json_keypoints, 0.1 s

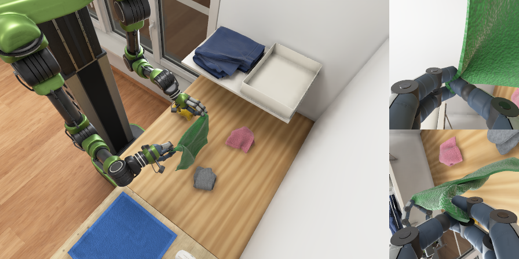R 536 -47 306, 17 80 -58, -12 -56 -82, 0, tips 0 2 142, 12 6 148, -12 -5 143. L 518 185 305, 100 9 -3, -3 1 -100, 0, tips 0 3 144, 12 -4 147, -12 -3 146. Base. Camera 870 -376 1241, -30 43 -85, 77 64 5
{"right": {"points": [515.4, -142.8, 375.4, 536.9, -41.2, 314.5, 534.5, -52.4, 298.1], "thumb": [0.0, 1.8, 141.7], "index": [11.5, 5.7, 147.7], "middle": [-11.5, -5.2, 143.3]}, "left": {"points": [398.5, 174.3, 308.5, 517.7, 184.7, 295.2, 518.3, 184.5, 315.2], "thumb": [0.0, 2.7, 144.5], "index": [11.5, -4.4, 146.8], "middle": [-11.5, -3.2, 146.4]}, "base": [0.0, 0.0, 0.000]}

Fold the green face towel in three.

{"right": {"points": [515.5, -142.9, 375.6, 537.0, -41.2, 314.7, 534.6, -52.5, 298.3], "thumb": [0.0, 24.0, 125.7], "index": [11.5, -21.1, 132.1], "middle": [-11.5, -22.0, 132.6]}, "left": {"points": [398.3, 174.5, 308.2, 517.6, 184.9, 294.9, 518.1, 184.8, 315.1], "thumb": [0.0, -25.9, 123.9], "index": [11.5, 20.5, 132.0], "middle": [-11.5, 20.4, 132.7]}, "base": [0.1, 0.1, 0.000]}
